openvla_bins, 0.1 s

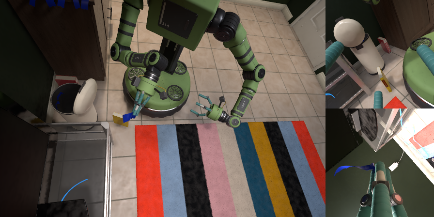R -114 17 680, -42 91 3, -1 -4 100, 3. L 178 -33 910, -89 -46 7, 45 -81 39, 102. Camera 1318, 21 -39 -90

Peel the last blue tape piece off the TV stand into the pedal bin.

112 127 132 129 131 133 0 128 128 128 128 128 128 255
